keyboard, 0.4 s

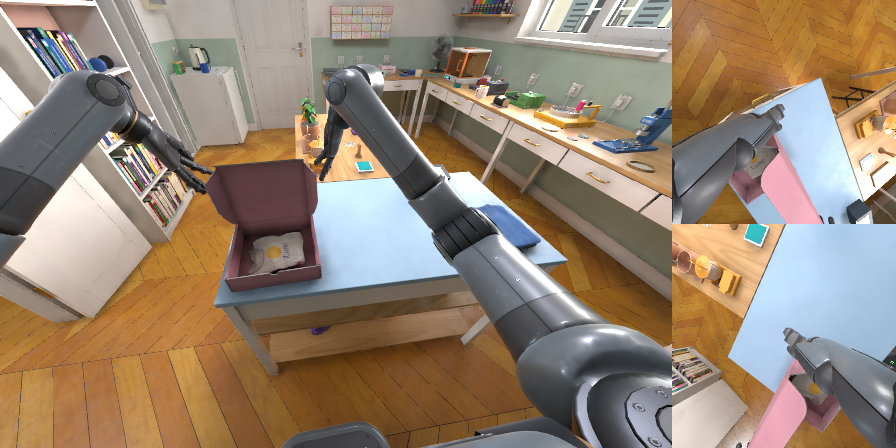R -90 257 583, -93 33 15, 36 90 24, 19, tips 58 103 74, 31 124 114, 6 153 101, -22 142 100. L -318 258 539, 83 32 45, 40 -91 -9, 17, tips 58 -103 74, 31 -120 116, 6 -153 102, -22 -144 97. Base. Head -9 43. Camera 579, 0 68 73, 100 0 0

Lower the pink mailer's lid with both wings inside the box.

R> a3 x2 L> d3 r1 w1
